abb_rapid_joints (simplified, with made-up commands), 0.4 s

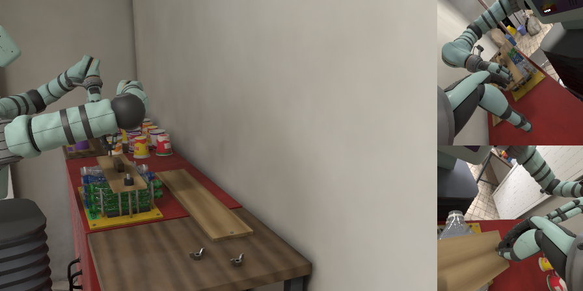R joints 102 47 -75 96 -74 76 111, 427 15 143, 0 0 -100, -40 91 0, 17, tips 13 22 105, 18 51 106, 4 54 106. L joints 76 65 -34 106 152 -106 -1, 433 156 206, 0 0 -100, 12 99 0, 81, tips 13 10 103, 18 -89 104, 3 -89 106. Torso joints 222. Base. Camera -54 -1397 506, 52 82 -25, 84 -54 -2
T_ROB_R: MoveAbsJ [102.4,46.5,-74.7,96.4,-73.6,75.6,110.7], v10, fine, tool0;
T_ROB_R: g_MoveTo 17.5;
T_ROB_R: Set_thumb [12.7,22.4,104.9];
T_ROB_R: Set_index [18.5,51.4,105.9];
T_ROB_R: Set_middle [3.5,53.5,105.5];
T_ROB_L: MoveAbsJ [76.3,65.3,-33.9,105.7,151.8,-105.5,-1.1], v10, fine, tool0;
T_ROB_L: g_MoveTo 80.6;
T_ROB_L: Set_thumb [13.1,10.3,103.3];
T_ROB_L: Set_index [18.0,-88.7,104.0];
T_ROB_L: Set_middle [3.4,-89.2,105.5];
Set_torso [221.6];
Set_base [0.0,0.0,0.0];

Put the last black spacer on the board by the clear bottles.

T_ROB_R: MoveAbsJ [100.1,45.9,-75.8,96.9,-74.7,73.2,110.8], v60, fine, tool0;
T_ROB_R: g_MoveTo 2.0;
T_ROB_R: Set_thumb [14.2,35.3,101.8];
T_ROB_R: Set_index [17.0,43.0,103.3];
T_ROB_R: Set_middle [3.7,50.5,104.3];
T_ROB_L: MoveAbsJ [76.3,65.2,-34.0,105.5,151.8,-105.6,-1.2], v10, fine, tool0;
T_ROB_L: Set_thumb [13.0,10.3,103.6];
T_ROB_L: Set_index [18.2,-89.2,104.1];
T_ROB_L: Set_middle [3.4,-88.6,105.5];
Set_base [0.0,-0.2,0.0];
